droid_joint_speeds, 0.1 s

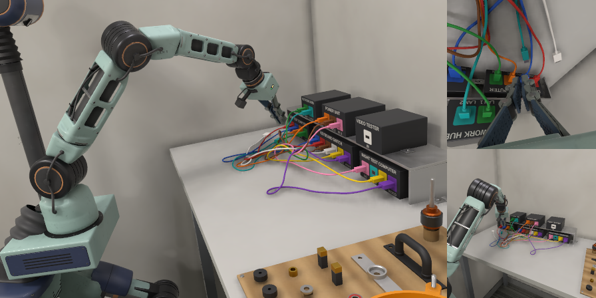R joints 8 36 48 84 -24 36 -5, 637 330 88, 40 42 -81, -72 69 0, 4. Torso joints 145. Base. Camera 464 -976 444, -2 95 -32, 99 -3 -14

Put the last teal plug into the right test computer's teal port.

[-0.07, 0.12, -0.04, 0.00, -0.06, -0.06, -0.06, 0.95, 0.000, 0.000, 0.000, 0.00]
